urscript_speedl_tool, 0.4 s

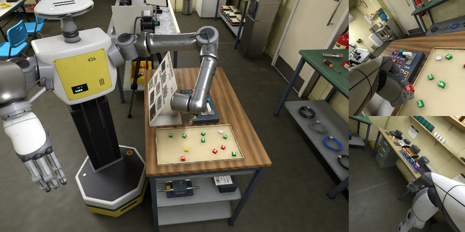R -300 476 311, 0 100 0, 57 0 -82, 104, tips 9 -10 133, 25 112 135, 7 113 135, -11 113 131. L 105 766 768, 0 100 2, -42 1 -91, 5, tips 16 -36 134, 17 -66 135, 7 -49 67, -11 -47 60. Base. Camera 899, 2 69 73, 100 -3 0

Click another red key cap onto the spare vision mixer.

speedl(in_tool([0.000, 0.000, 0.000, 0.00, 0.00, 0.00]), a=5) # right
rq_move(0) # right
set_thumb([0.000, 0.000, 0.000]) # right
set_index([0.000, 0.000, 0.000]) # right
set_middle([0.000, 0.000, 0.000]) # right
set_ring([0.000, 0.000, 0.000]) # right
speedl(in_tool([0.055, -0.111, -0.034, 0.00, -0.02, -1.21]), a=5) # left
rq_move(255) # left
set_thumb([0.000, 0.000, 0.000]) # left
set_index([0.000, 0.000, 0.000]) # left
set_middle([0.000, 0.000, 0.000]) # left
set_ring([0.000, 0.000, 0.000]) # left
set_base([0.000, 0.000, 0.000])
